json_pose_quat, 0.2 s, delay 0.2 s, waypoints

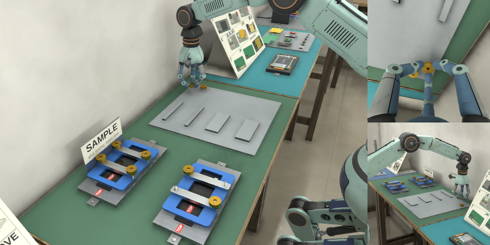R 607 -110 44, 0 0 -100, 98 -19 0, 21, tips 0 -20 145, 15 9 145, -16 9 145. Base. Camera 137 805 554, 40 -73 -56, -88 -47 -2
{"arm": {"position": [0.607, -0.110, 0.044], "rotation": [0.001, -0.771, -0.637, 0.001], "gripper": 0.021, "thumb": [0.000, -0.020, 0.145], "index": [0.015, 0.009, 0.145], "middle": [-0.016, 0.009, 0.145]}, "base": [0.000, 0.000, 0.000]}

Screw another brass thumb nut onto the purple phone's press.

{"arm": {"position": [0.607, -0.110, 0.048], "rotation": [-0.001, -0.775, -0.632, 0.000], "gripper": 0.007, "thumb": [0.000, -0.010, 0.141], "index": [0.002, 0.002, 0.138], "middle": [-0.003, 0.002, 0.138]}, "base": [0.001, -0.001, -0.001]}
